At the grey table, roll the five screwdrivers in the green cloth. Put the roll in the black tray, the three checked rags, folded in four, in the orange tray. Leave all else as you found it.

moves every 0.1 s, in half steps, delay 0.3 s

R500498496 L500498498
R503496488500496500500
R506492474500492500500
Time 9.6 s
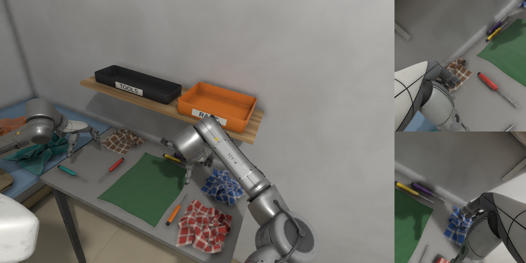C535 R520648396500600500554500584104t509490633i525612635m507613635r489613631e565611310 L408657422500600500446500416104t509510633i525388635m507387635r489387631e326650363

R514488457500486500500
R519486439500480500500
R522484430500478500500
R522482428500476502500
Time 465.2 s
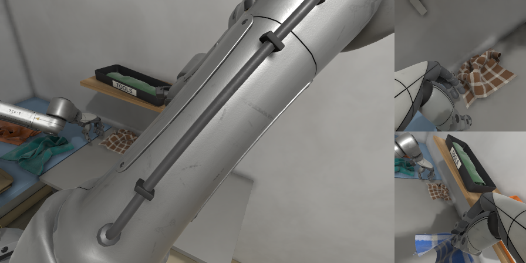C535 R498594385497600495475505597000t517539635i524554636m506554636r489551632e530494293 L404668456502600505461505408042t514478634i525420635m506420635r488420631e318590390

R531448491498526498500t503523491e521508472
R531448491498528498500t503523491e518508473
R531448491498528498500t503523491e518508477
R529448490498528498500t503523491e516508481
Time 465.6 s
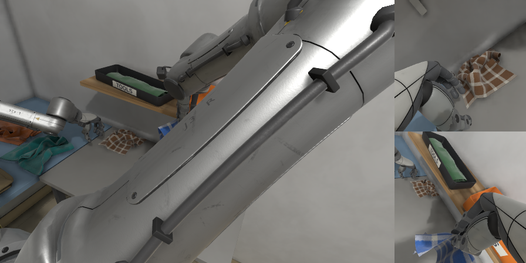C535 R504583384497600494494506600000t517539634i524554636m506554636r489551632e535495285 L404668456502600505461505408042t514478634i525420635m506420635r488420631e318590390

R529452494500526498500t503523491e515510489
R528460500500524496500t503523491e514512497
R526470506500522496500t503523491e511512509
R523476512502520498500t503523491e511514515
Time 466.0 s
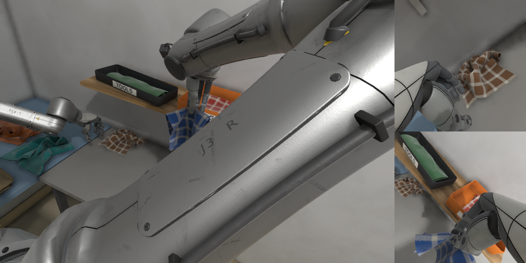C535 R510573383497600494514507599000t517539634i524554636m506554636r489551632e539497279 L404668456502600505461505408042t514478634i525420635m506420635r488420631e318590390

R521480516502520498500t503523491e510516519
R521482518502520498500t502523491e510516523
R517484514502516496500t502523491e504510520
R513486509502512498500t502523491
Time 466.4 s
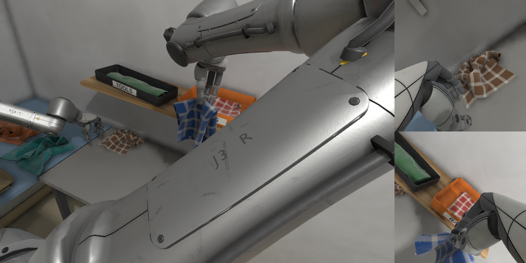C535 R515568385498600495529505596000t517539634i524554636m506554636r489551632e542499280 L404668456502600505461505408042t514478634i525420635m506420635r488420631e318590390

R508492505502508498500t502523491
R504496500t502523491
Rt502523491
Rt502523491
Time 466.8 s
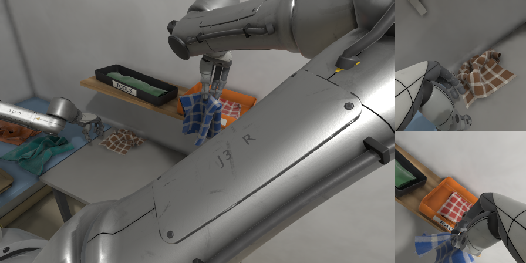C535 R518565388498600496538504592000t517539634i524554636m506554636r489551632e542500282 L404668456502600505461505408042t514478634i525420635m506420635r488420631e318590390

Rt502523491
Rt502523491
Rt502523491
Rt502523491
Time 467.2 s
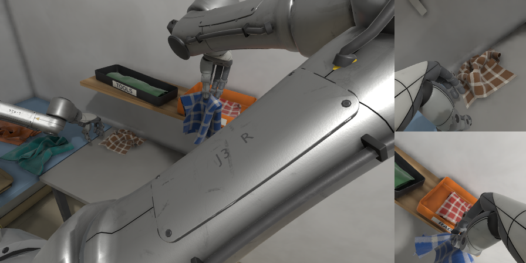C535 R518565388499600497538504592000t517539634i524554636m506554636r489551632e542500282 L404668456502600505461505408042t514478634i525420635m506420635r488420631e318590390

Rt502523491
R500498496t502523491
Rt502523491
Rt502523491
R500498498t502523491
R503500506t502523491
R507500515502500500500t502523491
R512500527t502523491
R515500535504500498500t502523491
